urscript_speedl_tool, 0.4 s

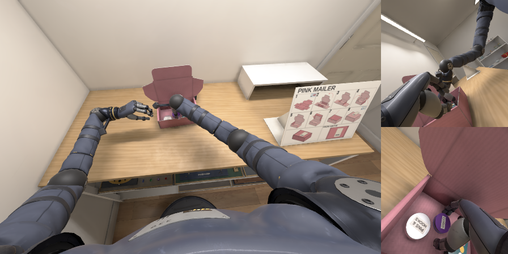R -86 595 522, 0 100 0, -11 0 99, 64, tips 15 8 125, 23 85 126, 6 91 125, -10 40 64, -21 39 59. L -211 492 418, 77 62 15, -61 79 -12, 21, tips 15 -29 125, 23 -65 125, 6 -65 126, -10 -40 66, -21 -39 60. Base. Head -10 55. Camera 1412, 0 81 58, 100 0 0

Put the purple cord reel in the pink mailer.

speedl(in_tool([-0.001, -0.025, -0.162, 0.00, 0.00, 0.00]), a=5) # right
rq_move(105) # right
set_thumb([0.000, -0.007, 0.000]) # right
set_index([0.000, 0.004, 0.000]) # right
set_middle([0.003, -0.010, 0.000]) # right
set_ring([0.000, 0.001, 0.003]) # right
set_little([-0.001, -0.001, 0.002]) # right
speedl(in_tool([0.000, 0.000, 0.000, 0.00, 0.00, 0.00]), a=5) # left
rq_move(198) # left
set_thumb([0.000, 0.000, 0.000]) # left
set_index([0.000, 0.000, 0.000]) # left
set_middle([0.000, 0.000, 0.000]) # left
set_ring([0.000, 0.000, 0.000]) # left
set_little([0.000, 0.000, 0.000]) # left
set_base([0.000, 0.000, 0.000])
set_head([0.00, 0.00])
